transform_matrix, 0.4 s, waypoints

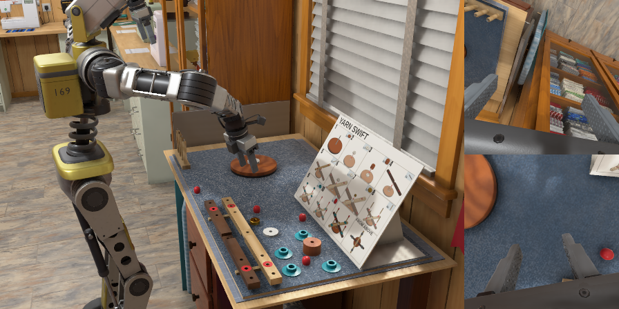R 444 -277 112, 30 6 -95, 18 -98 0, 53. L 324 340 438, 26 0 -97, 0 100 0, 110. Base. Camera -227 -1614 778, 38 84 -39, 90 -43 -2
right matrix: 0.937 0.178 0.301 0.444 0.169 -0.984 0.055 -0.277 0.306 -0.001 -0.952 0.112; gripper: 0.053
left matrix: -0.966 0.000 0.258 0.324 -0.001 1.000 -0.001 0.340 -0.258 -0.001 -0.966 0.438; gripper: 0.110
base: 0.000 0.000 0.000

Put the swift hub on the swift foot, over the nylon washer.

right matrix: 0.940 0.058 0.336 0.410 0.056 -0.998 0.013 -0.399 0.336 0.007 -0.942 0.111
left matrix: -0.966 -0.001 0.258 0.324 -0.001 1.000 0.000 0.340 -0.258 -0.001 -0.966 0.437
